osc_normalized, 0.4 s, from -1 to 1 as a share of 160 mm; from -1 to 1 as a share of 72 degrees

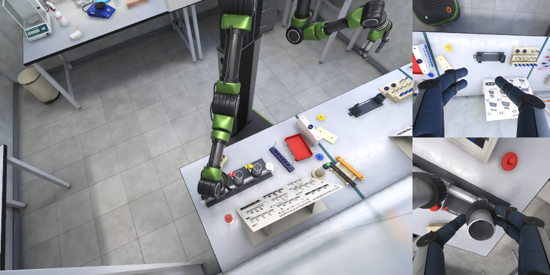R 363 -623 117, 0 -2 -100, 26 -97 2, 48, tips 0 -34 145, 12 30 146, -12 32 146. L 448 323 386, 19 6 -98, 34 93 12, 48, tips 0 33 145, 12 -32 147, -12 -32 146. Base. Camera 626 -796 1218, -42 25 -87, 66 74 -10

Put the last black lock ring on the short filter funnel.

[-0.008, -0.006, -0.006, 0.002, -0.001, -0.635, 0.48, 0.000, 0.000, 0.000, 0.000, 0.000, 0.000, 0.000, 0.000, 0.000, 0.000, -0.002, 0.000, 0.000, 0.000, 0.000, 0.23, 0.000, 0.000, 0.000, 0.000, 0.000, 0.000, 0.000, 0.000, 0.000, 0.000, 0.000, 0.000]
